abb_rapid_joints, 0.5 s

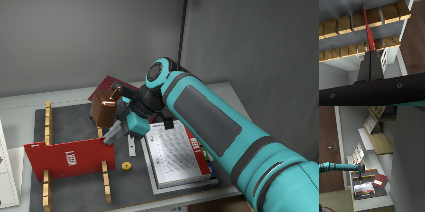R joints 32 1 105 42 71 -94, 663 -211 950, 43 48 -76, -75 66 0, 0. Base. Camera 294 137 1572, 38 -59 -71, -81 -58 5
MoveAbsJ [32.2,1.1,105.2,42.1,71.5,-94.2], vmax, fine, tool0;
g_MoveTo 0.2;
Set_base [0.0,0.0,0.0];

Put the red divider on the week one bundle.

MoveAbsJ [38.1,-0.3,101.2,40.9,79.5,-94.9], vmax, fine, tool0;
g_MoveTo 0.0;
Set_base [-0.1,0.3,0.0];
